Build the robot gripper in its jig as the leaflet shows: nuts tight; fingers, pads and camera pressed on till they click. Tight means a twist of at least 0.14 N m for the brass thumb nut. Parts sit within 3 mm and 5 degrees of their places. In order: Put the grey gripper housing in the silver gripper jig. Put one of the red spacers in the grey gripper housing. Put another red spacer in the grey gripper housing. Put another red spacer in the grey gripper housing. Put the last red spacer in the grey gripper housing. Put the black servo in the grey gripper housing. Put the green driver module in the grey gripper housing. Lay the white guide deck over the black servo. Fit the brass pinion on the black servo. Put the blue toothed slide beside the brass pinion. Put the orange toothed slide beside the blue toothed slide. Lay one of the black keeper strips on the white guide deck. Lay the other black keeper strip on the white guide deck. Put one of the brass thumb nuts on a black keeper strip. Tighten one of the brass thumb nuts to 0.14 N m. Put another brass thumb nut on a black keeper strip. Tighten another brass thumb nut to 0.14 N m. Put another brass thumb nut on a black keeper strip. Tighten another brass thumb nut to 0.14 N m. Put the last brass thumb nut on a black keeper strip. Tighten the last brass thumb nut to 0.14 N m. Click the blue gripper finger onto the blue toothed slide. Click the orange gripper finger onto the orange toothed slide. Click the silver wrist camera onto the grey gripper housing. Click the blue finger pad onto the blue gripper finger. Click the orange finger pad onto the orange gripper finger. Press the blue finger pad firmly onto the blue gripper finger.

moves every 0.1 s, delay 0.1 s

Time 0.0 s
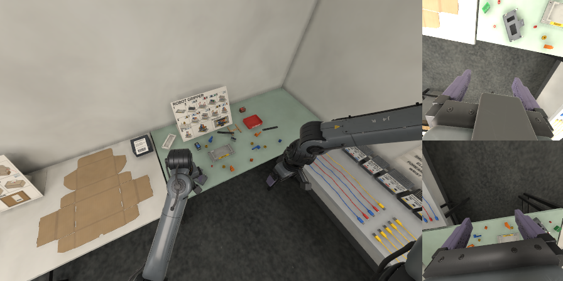C555 R574666319500600500410500456094e619541296 L476668312500600500590500544094e461640227 E474555

hold
B500500502
B499500508
B499499517
B498499525
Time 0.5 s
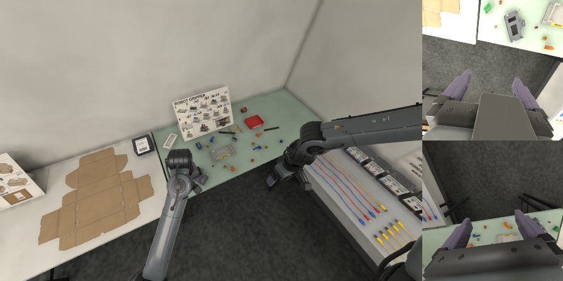C555 R573666319500600500411500455094e619542296 L476668311500600500589500545094e461640227 E474555

B498499533
B497499540
B497498547
B496498553
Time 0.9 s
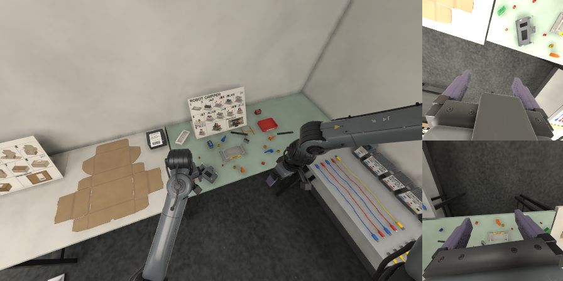C555 R570665315500600500410500456094e617540291 L472667308500600500590500544094e457639225 E474555

B496498559
B495498565
B495498569
B495497573
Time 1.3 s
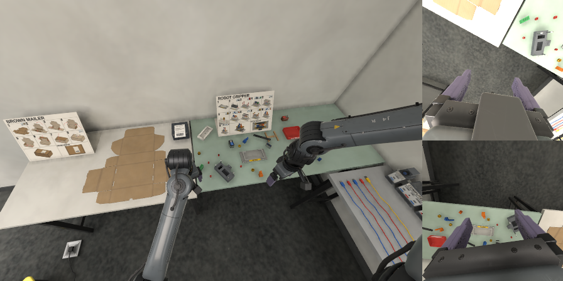C555 R574669321500600500411500454094e622544296 L476670312500600500589500546094e464643229 E474555

B495497576
B494497579
B494497579
B495497580
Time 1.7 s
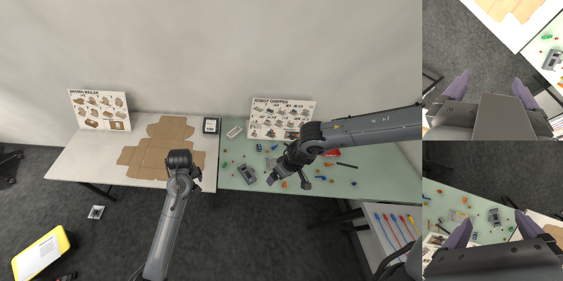C555 R570668318500600500411500454094e618544293 L472670309500600500589500546094e459642227 E474555

B495497580
B494497579
B494498576
B495498573
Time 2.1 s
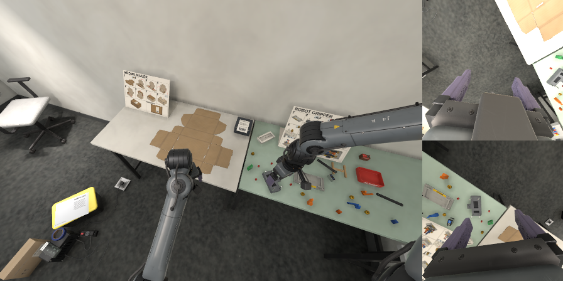C554 R569666321500600500411500455094e617541296 L471667313500600500589500545094e457639230 E474555

B496497570
B496497566
B495498561
B496499555
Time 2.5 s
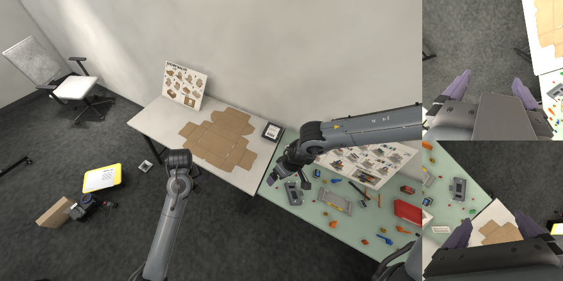C555 R572666318500600500411500455094e619541294 L474667310500600500589500545094e461640227 E474555

B497499548
B497498541
B497498534
B498499527
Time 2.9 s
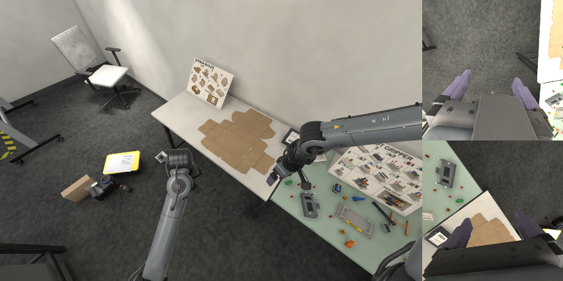C555 R574667320500600500411500455094e620542297 L476668312500600500589500545094e462641229 E474555

B499500519
B499500511
hold
hold
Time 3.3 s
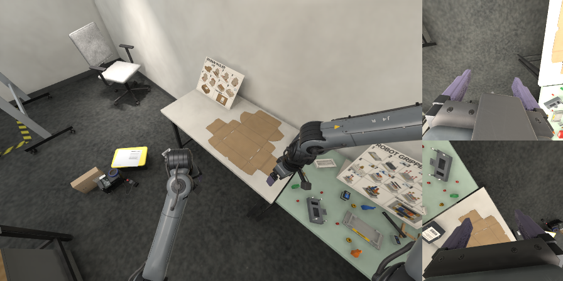C555 R575668320500600500410500456094e620543297 L477669313500600500590500544094e461642229 E474555

hold
hold
hold
E495499
E476496
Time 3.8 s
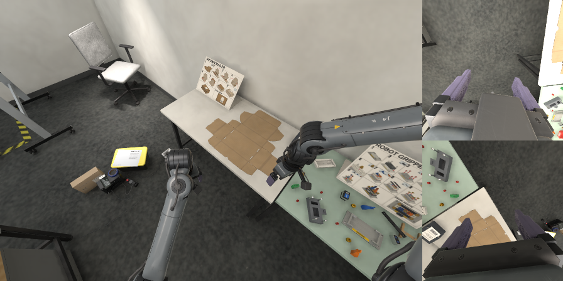C555 R575668320500600500410500456094e620543297 L477669313500600500590500544094e461642229 E474555

E446490
E413484
E386479
E369476
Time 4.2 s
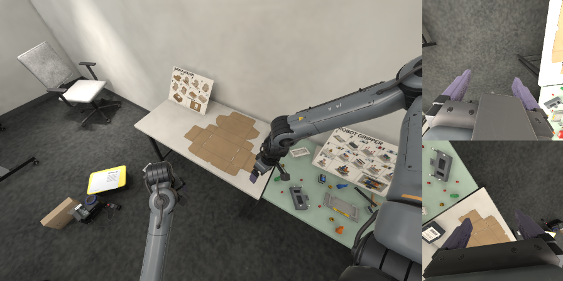C553 R557668332500600500420500440094e606543318 L462669306500600500580500560094e463641221 E459552

E365475
E374477
E397481
E430487
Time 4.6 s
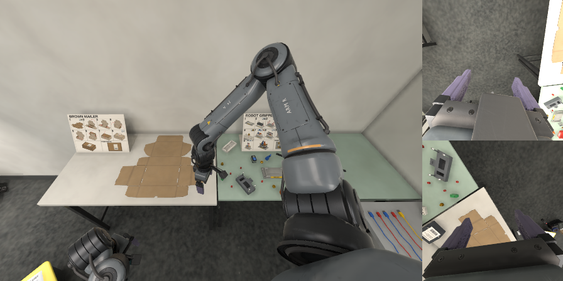C546 R491664342500600500466500406094e539539357 L425666270500600500535500594094e472638198 E426546

hold
hold
hold
hold
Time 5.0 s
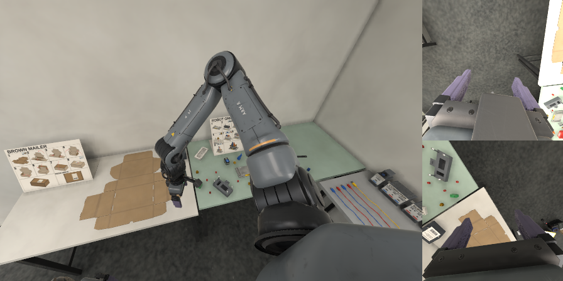C543 R468668337500600500489500401094e511543363 L421669251500600500511500599094e483642192 E416544

hold
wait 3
R500499502500498500500
R500498505501496500500
R500497508502493500500
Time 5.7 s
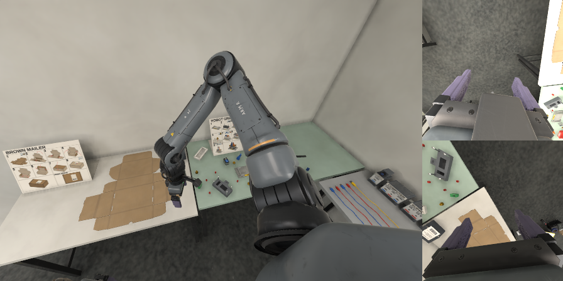C543 R467667337500600500492500400094e510543363 L420669250500600500511500599094e484642192 E416544

R500495511502491500500e501492497
R501493515502488500500e503489496
R501491519503485500500e505488496
R502490521504483499500e506487496
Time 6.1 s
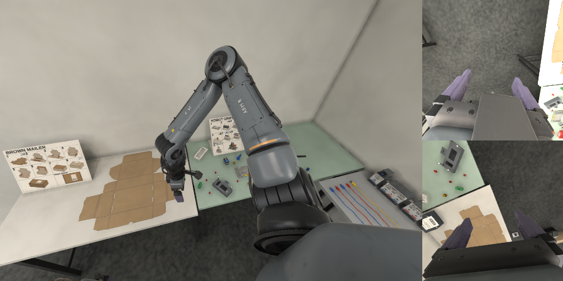C543 R467665343500600504508504400094e511539362 L420669250500600500511500599094e484642192 E416544

R503487524505482499500e507485495
R504485528505480499500e510483495
R505484531505478498500e510483494
R506482533506477498500
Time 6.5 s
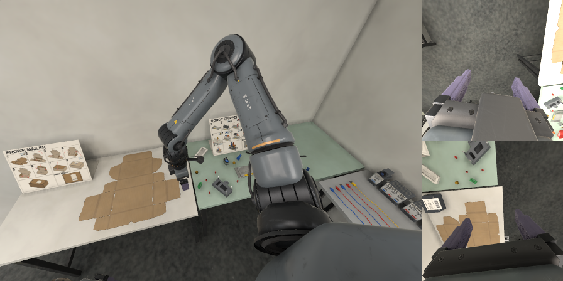C543 R469659355499599510537510408094e515533360 L420669250500600500511500599094e484642192 E416544

R508479534506477498500
R511477535506476497500
R513476536506476496500
R516475537506476495500e521483492
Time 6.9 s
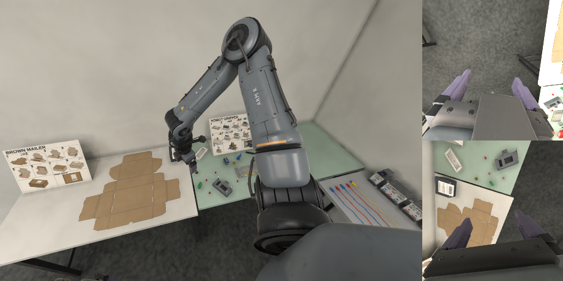C543 R473649370497598519568515429094e522524356 L420669250500600500511500599094e484642192 E416544

R518474537506477495500e525485493
R521475535505477496500e525486491
R523475533505478495500e526486490
R526476531505479495500e526488490
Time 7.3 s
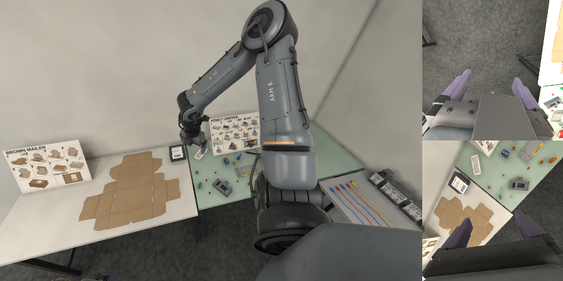C543 R482638386496597525590514459094e533517352 L420669250500600500511500599094e484642192 E416544

R527478529505480495500e527490490
R528480526504481495500e527492490
R528482523503482495500e526494490
R528483520503484496500e525495491
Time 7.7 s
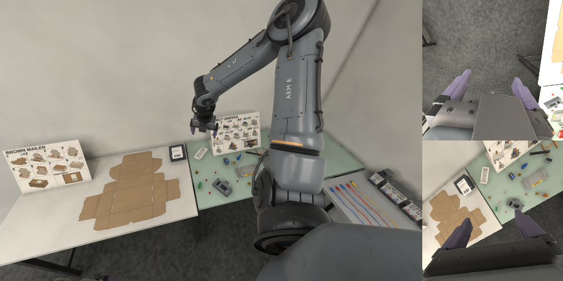C543 R494628398495595530599509489094e545513348 L420669250500600500511500599094e484642192 E416544

R528487516503485496500e524496492
R526489514502487496500e521498492
R523492511501489497500e519500493
R520493510502490498500e517500493
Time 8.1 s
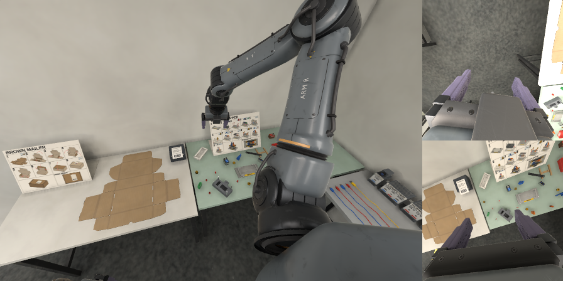C543 R506623406493594532599503511094e555511344 L421669250500600500511500599094e484642192 E416544

R517495507502492498500e514500495
R514497505501494498500e510500496
R510497504500496499500e507500497
R506498502500497499500e505500498
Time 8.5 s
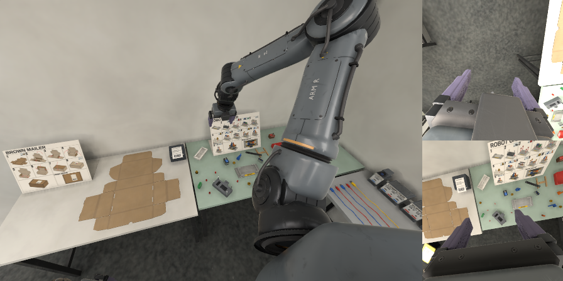C543 R513620409492594533597500523094e562511341 L420669250500600500511500599094e484642192 E416544

hold
R500501500500500500500
hold
R500500500
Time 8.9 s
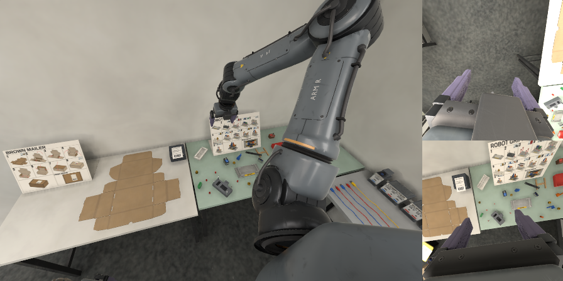C543 R514620409492594533597500525094e563511341 L420669250500600500511500599094e484642192 E416544

hold
R500501500 L500501500
R500504500e500504499 L500504500e500505500
R500508500e500508499 L500508500e500509500
R500512499e500512499 L500511500e500512500
R500514500e500515500 L500514500e500515500
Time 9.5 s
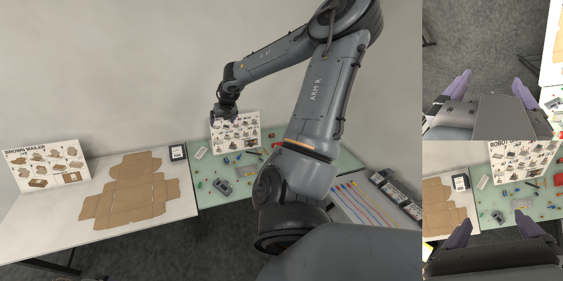C544 R514624409492594533597500525094e563515342 L420673251500600500510500599094e484645193 E416544

R500518500e500518500 L500518500e500518500
R500521500e500520501 L500521500e500520500
R500524500e500522502 L500524500e501521500
R500525500e499522502 L500526500e502521500
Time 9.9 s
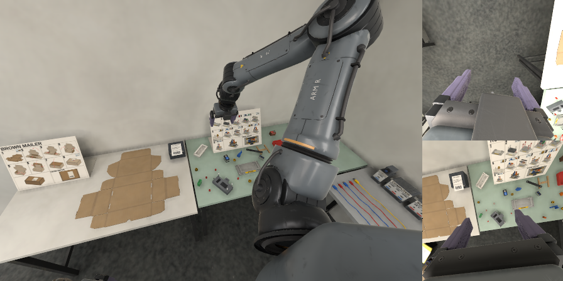C544 R514625408492594533597500525094e563516341 L421674250500600500510500599094e484646192 E416544

R500522500e500521501 L500522500e501520500
R500519500e500519500 L500518500e499519500
R500518500e500519499 L500518500e499519500
R500519500e500520500 L500520500e500520500
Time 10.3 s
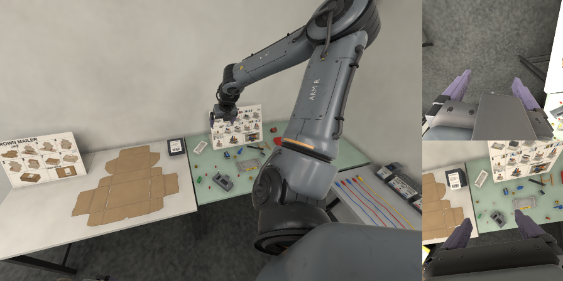C544 R513626408492594533597500524094e562516341 L419675250500600500511500599094e483646191 E416544

R500520500e500520500 L500521500e500520500
R500519500e500519500 L500519500e500520500
R500520500e500520500 L500519500e500520500
R500521500e500521501 L500521500e500521500
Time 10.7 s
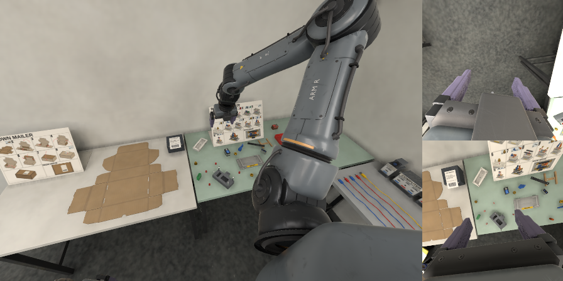C544 R513626409492594533597500524094e562516342 L420675250500600500510500599094e484646193 E416544

R500520500e500520500 L500520500e500520500
R500519500e500519499 L500519500e500520500
R500520500e500520500 L500520500e500520500
R500521500e500520500 L500520500e500520500
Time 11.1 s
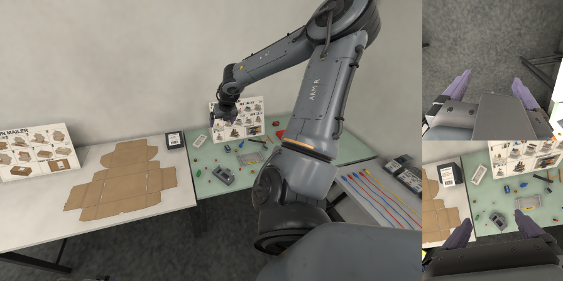C544 R511623404492594533597500524094e559513337 L416672246500600500511500599094e479643188 E416544

R500520500e500520500 L500519500e500520500
R500520500e500520500 L500520500e500520500
R500520500e500520500 L500520500e500520500
R500519500e500520499 L500520500e500520500
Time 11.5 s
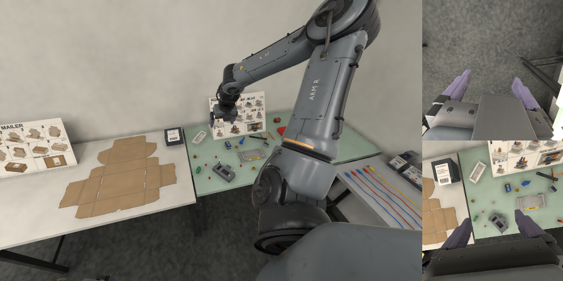C544 R511623407492594533597500525094e560513340 L418672248500600500510500599094e481643191 E416544

R500520500e500520500 L500520500e500520500
R500519500e500520500 L500519500e500520500
R500520500e500520500 L500520500e500520500
R500521500e500520500 L500521500e500520500
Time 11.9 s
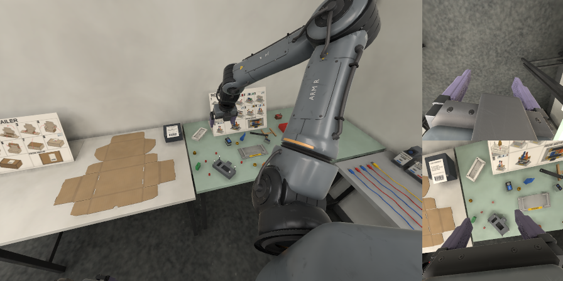C544 R518627409491594533597500525094e567517342 L426676249500600500510500600094e490647192 E416544

R500520500e500520500 L500519500e500520500
R500519500e501520499 L500519500e500520500
R500520500e500520500 L500521500e500520500
R500520500e500520500 L500520500e500520500
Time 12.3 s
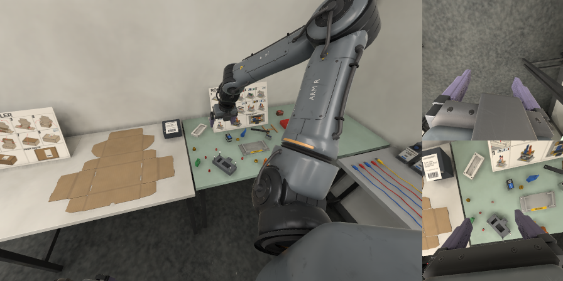C544 R510625410491594533597500525094e560515344 L418674251500600500510500600094e482645193 E416544

R500520500e500520500 L500519500e500520500
R500519500e500520499 L500519500e500520500
R500520500e500520500 L500521500e500520500
R500520500e500520500 L500520500e500520500
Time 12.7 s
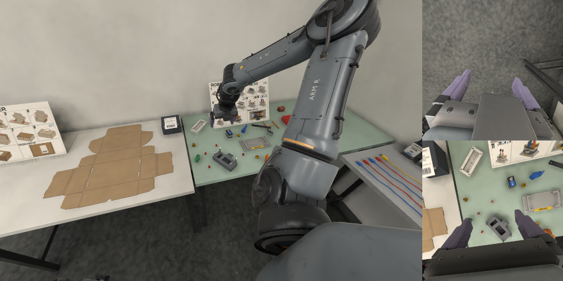C544 R514625408492594533597500524094e563516341 L421674249500600500510500599094e485645192 E416544

R500520500e500520500 L500520500e500520500
R500518500e500519499 L500518500e499520500
R500515500e501518497 L500515500e498519500
R500512500e501515497 L500512500e498516500
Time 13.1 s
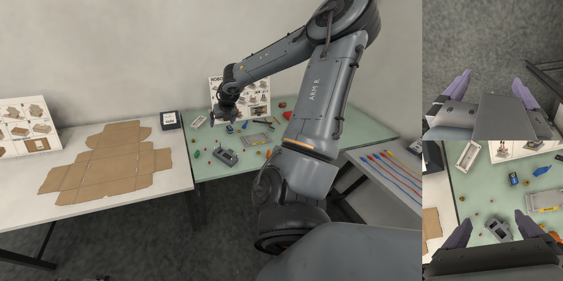C544 R512624409492594533597500524094e561514341 L418673251500600500511500599094e481644192 E416544

R500509500e500510499 L500509500e500511500
R500505500e500505500 L500505500e500505500
hold
hold
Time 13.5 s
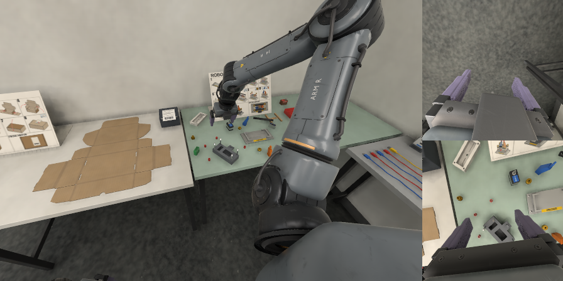C544 R512621409492594533597500525094e562512341 L420670250500600500510500599094e483643192 E416544

R500502495497494497481e502503503
R500506488493487494500e504508507
R499515482489480492500e503515514
R498525478486474491500e493515518
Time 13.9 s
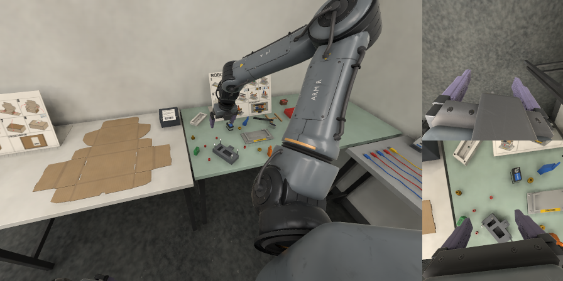C543 R512622406493596527594497534094e563514342 L420670250500600500510500599094e483643192 E416544

R498531477485474492500e483512518
R499533479486477494500
R500529486491484496500
R501521494496492498500
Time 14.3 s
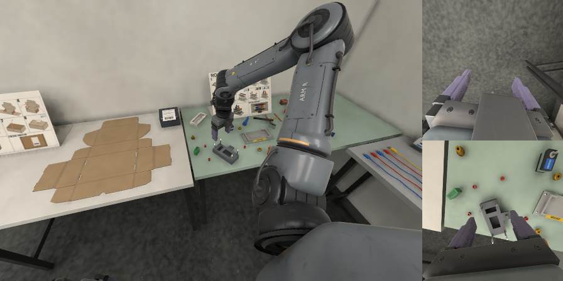C543 R512635396498600504573498568075e557520350 L420670250500600500510500599094e483643192 E416544

R501511498
R500503499499500500500
hold
hold
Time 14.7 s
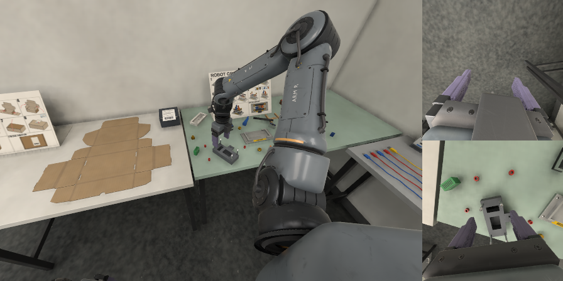C543 R512641395500600500568500573075e555523353 L420670250500600500510500599094e483643192 E416544

hold
R500509500
R501518500
R501521500500499500500
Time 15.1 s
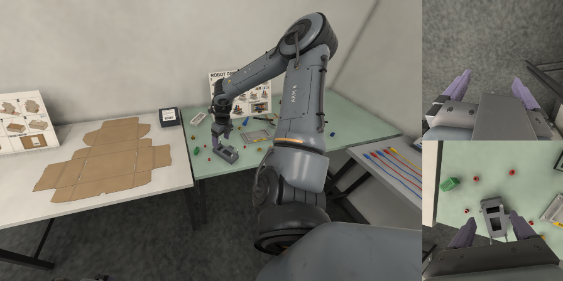C543 R512643395500600500569500573075e555523354 L420670250500600500510500599094e483643192 E416544

R500520500
R500520500
R500519500
R500517500
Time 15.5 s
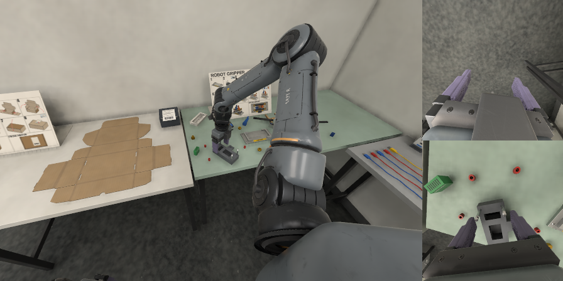C543 R512652395500600500568500573075e553529358 L420670250500600500510500599094e483643192 E416544

R500514500
R500508500
R500503500
hold
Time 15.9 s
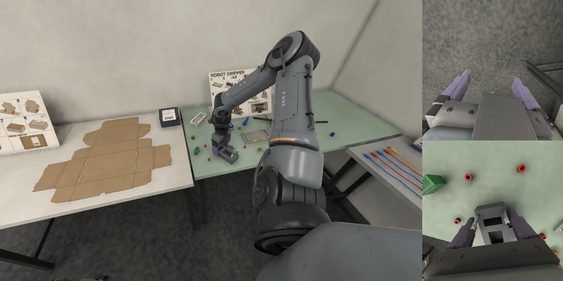C543 R512657395500600500568500573075e552532360 L420670250500600500510500599094e483643192 E416544

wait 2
R500500500500500500460
R500500500500500500460
R500500500500500500460
R500500500500500500460
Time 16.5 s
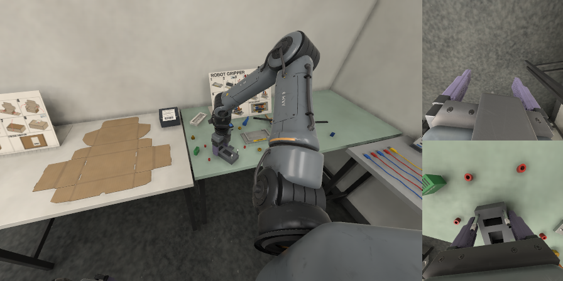C543 R512657395500600500568500573063e552532360 L420670250500600500510500599094e483643192 E416544

R500500500500500500460
R500500500500500500490
R503495501500503500490
R509487504500508500490
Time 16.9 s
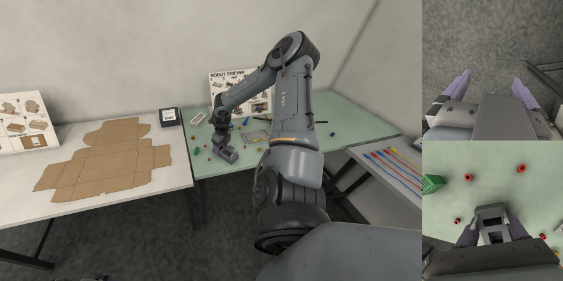C543 R512657395500600500568500573059e552532360 L420670250500600500510500599094e483643192 E416544

R520483511500518500500
R533485518500532500500
R542489522500541500500
R545491523500543500500
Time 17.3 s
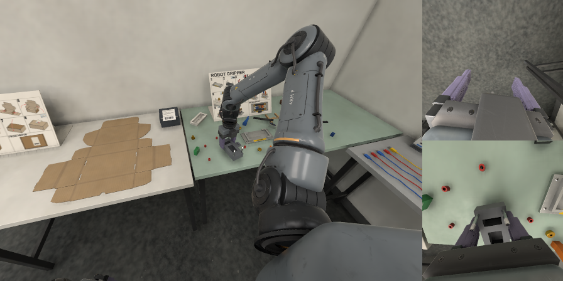C543 R523651401500600500590500543059e557529357 L420670250500600500510500599094e483643192 E416544

R546492524500543499500
R545492524500543499500
R545494524500543500500
R546497523500543500500
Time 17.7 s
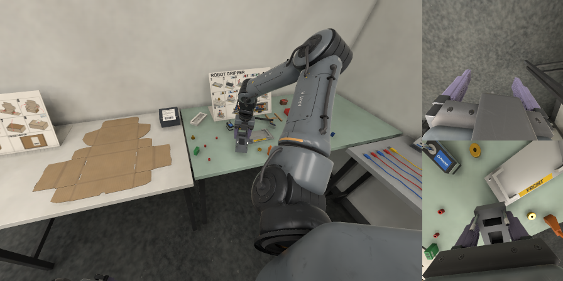C543 R543648411500600500597500476059e566530355 L420670250500600500510500599094e483643192 E416544

R546499523500544499500
R545499523500544499500
R542500523500541500500
R540501521500538500500
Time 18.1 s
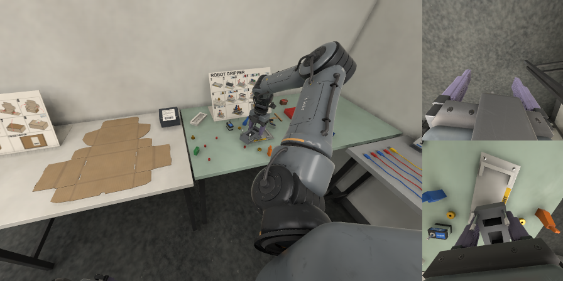C543 R564647422500600500560500420059e573537355 L420670250500600500510500599094e483643192 E416544

R531505516500530499500
R519508510501518499500
R508508504501508500500
R502504501500503500500
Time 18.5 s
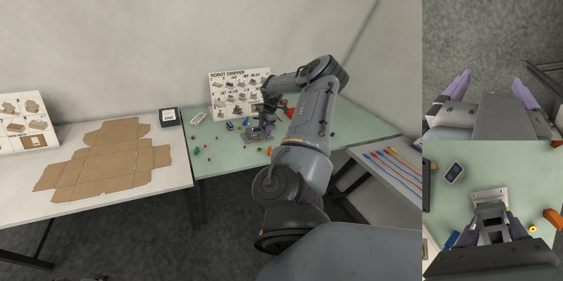C543 R575650428500600500526500403059e575545358 L420670250500600500510500599094e483643192 E416544

hold
R500499501
hold
hold
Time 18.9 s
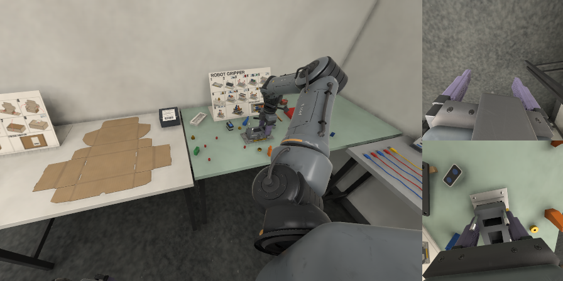C543 R576651428501600500524500403059e575546358 L420670250500600500510500599094e483643192 E416544

hold
R499499500500500501500
hold
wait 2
R500501501
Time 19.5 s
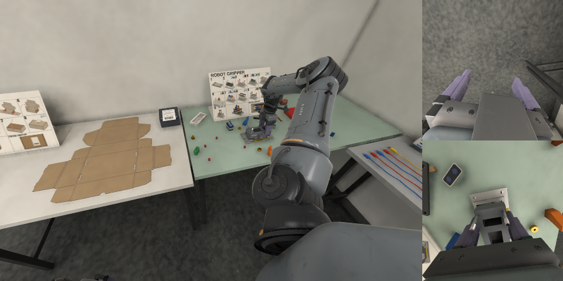C543 R576651428500600500524500403059e575546358 L420670250500600500510500599094e483643192 E416544

R499503502
R498503502
hold
hold
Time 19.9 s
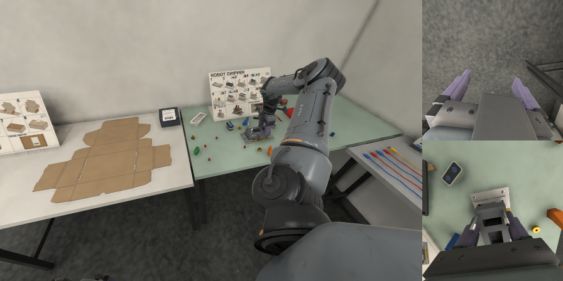C543 R575652428500600500524500403059e574547359 L420670250500600500510500599094e483643192 E416544

R501501500
R501504500
R500504500
R500504500
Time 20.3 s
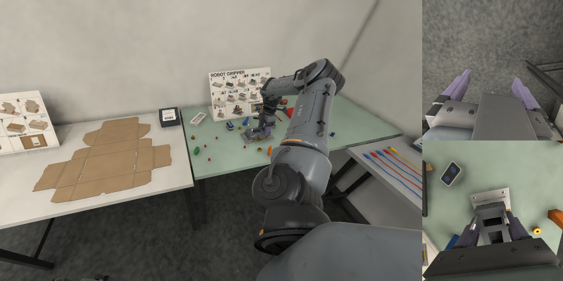C543 R575653428500600500524500403059e574547359 L420670250500600500510500599094e483643192 E416544

R499504500
R499504501
R499504501
R499503500
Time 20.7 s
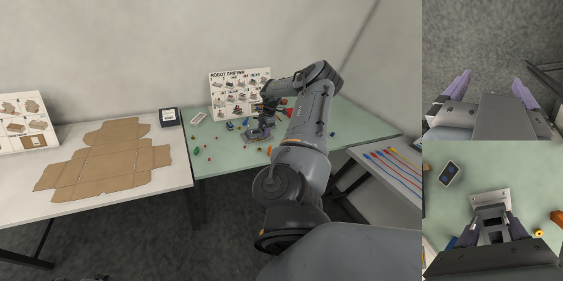C543 R575655428500600500524500403059e574549359 L420670250500600500510500599094e483643192 E416544

hold
hold
R499501500500500500510
R499501500500500500509
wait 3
